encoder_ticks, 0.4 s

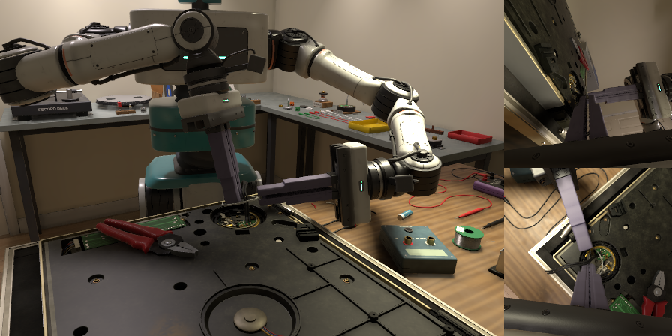R joints 82 19 -74 96 -105 90 19, 489 3 163, 19 18 -96, 82 -57 6, 1. L joints 63 40 -78 67 -20 69 -19, 507 53 165, -14 -98 -13, -15 -10 98, 5. Torso joints 337. Base. Camera 1041 -98 401, -92 22 -32, 23 97 1
2976,2261,1203,3144,855,3077,2263,1,2767,2499,1156,2815,1824,2838,1829,5,337,0,0,2048

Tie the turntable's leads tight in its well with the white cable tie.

2976,2262,1203,3144,854,3077,2264,0,2715,2571,1179,2962,1837,2672,1820,0,337,0,0,2048
